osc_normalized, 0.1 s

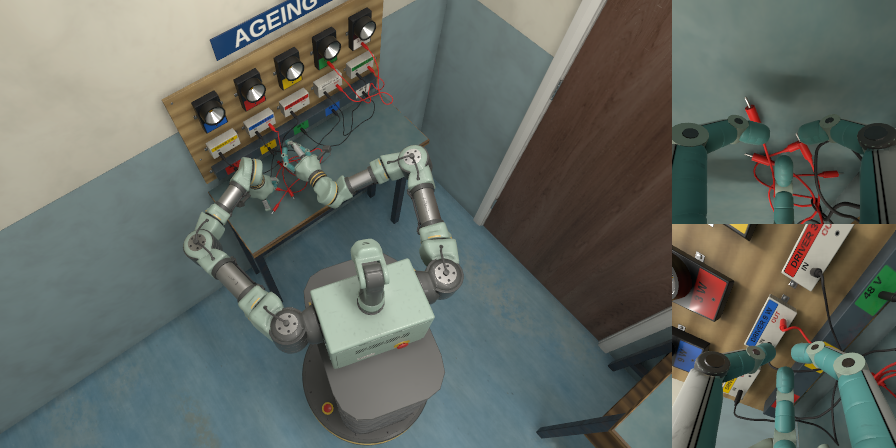R 666 49 1018, 95 32 0, 0 0 -100, 18, tips 0 -18 146, 15 9 146, -14 10 147. L 603 175 855, 15 -9 -98, 53 85 0, 30, tips 0 23 133, 20 -11 133, -20 -12 133. Base. Camera -291 160 2298, 44 -12 -89, -32 -95 -3

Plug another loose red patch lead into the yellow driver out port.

[-0.134, -0.034, -0.052, -0.003, -0.006, 0.091, 0.65, 0.000, -0.010, 0.000, 0.007, 0.003, -0.003, -0.010, 0.003, -0.002, 0.051, -0.033, -0.042, -0.017, -0.025, 0.000, 0.58, 0.000, 0.000, 0.000, 0.000, 0.000, 0.000, 0.000, 0.000, 0.000, 0.000, 0.000, 0.000]
